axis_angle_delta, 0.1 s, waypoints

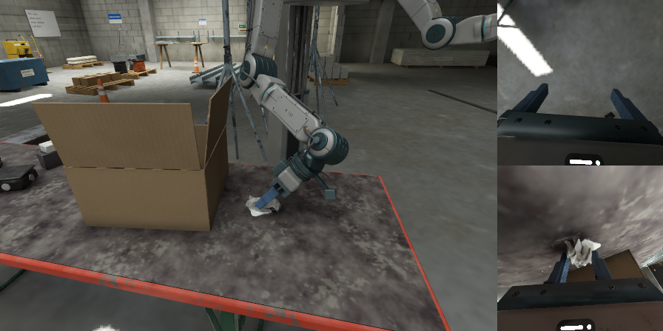R 404 -518 23, -45 -49 -75, 54 -81 20, 38. L 724 240 259, 0 0 -100, 0 100 0, 110. Camera 841 -840 406, -75 47 -46, 54 84 -1

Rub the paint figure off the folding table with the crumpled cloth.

right position: 1.6 -4.5 -0.1; rotation: -0.31 0.54 0.79 0.5; gripper: 3.3
left position: 0.0 0.1 0.0
